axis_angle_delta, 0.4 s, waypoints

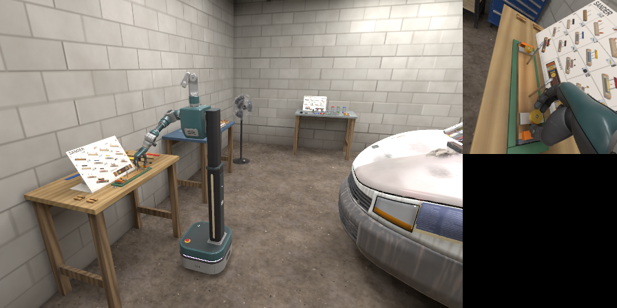R 454 159 49, -1 0 -100, 50 86 0, 29, tips 14 25 124, 24 69 125, 6 69 125, -9 40 66, -21 39 59. Base. Camera -758 1650 768, 29 -90 -33, -95 -31 0

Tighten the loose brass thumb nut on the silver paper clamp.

position: 0.1 -0.1 -0.1; rotation: 0.41 0.47 -0.78 0.3; gripper: 2.1; thumb: 0.1 0.4 0.0; index: 0.0 -0.4 0.0; middle: 0.0 -0.4 0.0; ring: 0.0 0.0 0.0; little: 0.0 0.0 0.1
base: 0.0 0.0 0.0
